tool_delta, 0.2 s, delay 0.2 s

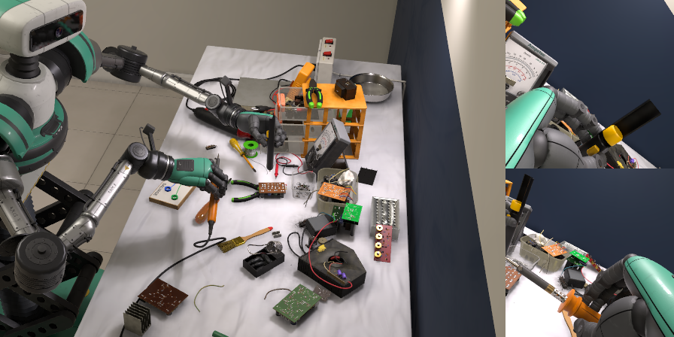R -56 1041 1327, 44 86 25, 90 -44 -6, 14, tips 16 32 124, 20 61 126, 4 61 125, -13 61 122, -27 58 110. L 85 1024 1504, 23 9 -97, -97 4 -22, 16, tips 15 -30 125, 24 -60 125, 6 -60 125, -10 -41 63, -21 -40 57. Base. Camera 1181, 2 59 80, 100 -4 0

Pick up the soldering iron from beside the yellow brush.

R517514480480516475486t500521493i500487495m500495498r501498499l500500500 L502547538500501499485t500497499i500503499m500503499r500500500l500500500
